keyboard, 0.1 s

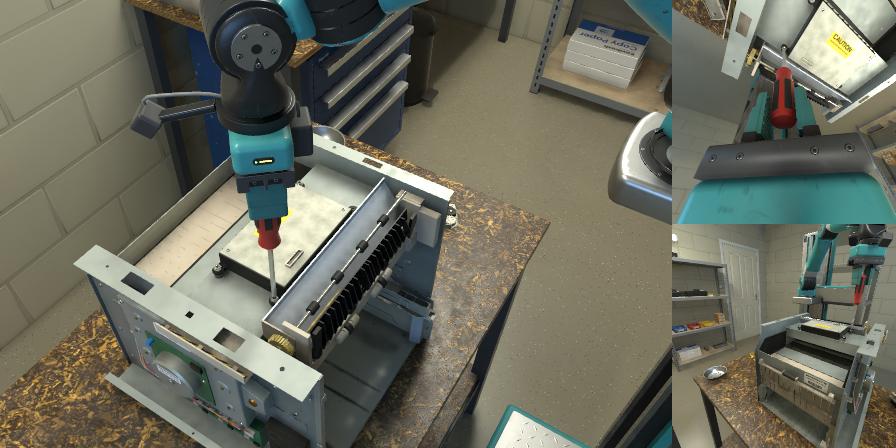R -71 446 453, 0 100 0, -17 0 98, 27. Camera 941, 0 73 68, 100 0 0

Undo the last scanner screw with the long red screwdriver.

> w1 q12 x10
